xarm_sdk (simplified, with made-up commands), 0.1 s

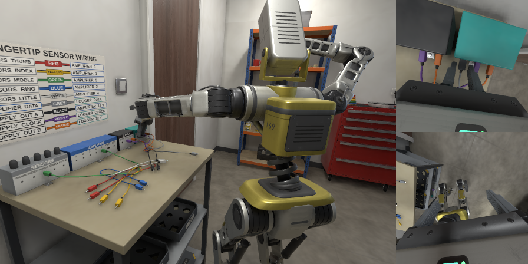R 290 -180 352, 0 0 -100, 0 -100 0, 110. L 541 521 63, 17 25 -95, 84 -55 0, 27. Base. Camera -596 425 388, 94 -20 -27, -20 -98 4
right.set_servo_cartesian([290.4, -179.8, 351.7, -179.9, 0.1, -0.1])
right.set_gripper_position(850)
left.set_servo_cartesian([541.4, 521.0, 62.6, 179.9, -17.8, 56.7])
left.set_gripper_position(207)
base.move(0.0, 0.0, 0.0)

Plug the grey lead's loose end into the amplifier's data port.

right.set_servo_cartesian([290.2, -180.0, 351.7, -179.9, 0.0, -0.1])
left.set_servo_cartesian([536.1, 514.0, 85.2, 179.9, -17.8, 54.4])
base.move(0.1, 0.1, 0.0)
